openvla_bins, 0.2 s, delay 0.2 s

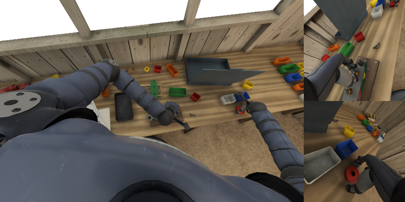R 603 60 764, 0 41 91, 87 -46 21, 66, tips 15 6 124, 24 87 125, 6 87 126, -10 40 65, -22 38 59. L 124 77 711, 0 41 91, -50 79 -35, 8, tips 15 -34 124, 23 -56 125, 6 -57 125, -10 -43 56, -22 -41 51. Base. Head 20 66. Camera 1588, 0 -41 -91

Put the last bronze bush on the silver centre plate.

128 128 128 128 128 128 146 128 133 128 128 123 128 128 124 128 128 128 128 128 128 128 128 128 128 128 128 128 0 128 135 130 129 124 130 128 125 130 128 128 128 128 128 128 128 128 128 128 128
